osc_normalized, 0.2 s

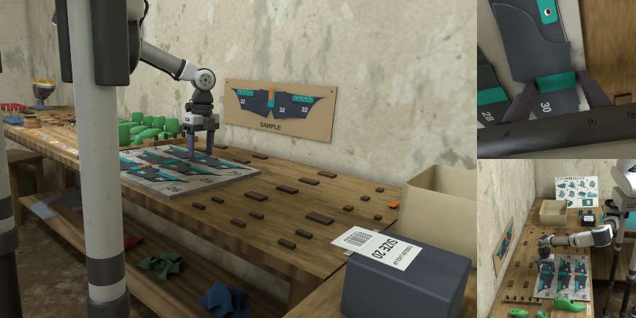R 678 134 29, 0 0 -100, 99 -16 0, 65. Base. Camera -149 -526 280, 82 52 -24, 54 -84 6

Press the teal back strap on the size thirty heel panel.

[0.001, -0.003, 0.032, 0.000, 0.000, 0.000, -0.27, 0.000, 0.000, 0.000]
